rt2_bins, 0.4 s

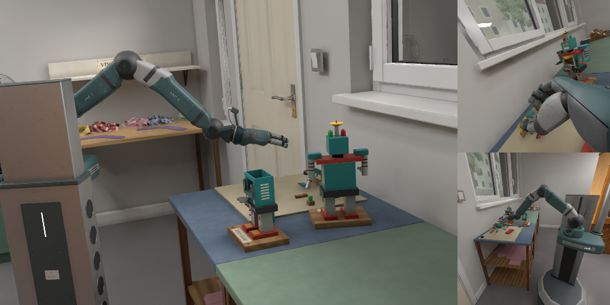R 109 -763 176, 59 -69 -41, -76 -65 2, 37, tips 15 21 124, 24 72 125, 6 73 126. Base. Camera -1686 -757 557, 97 9 -22, 8 -99 -8

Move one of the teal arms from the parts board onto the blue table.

0 129 61 102 127 128 128 157 128 128 128 128 128 128 128 128 128 128 128 128
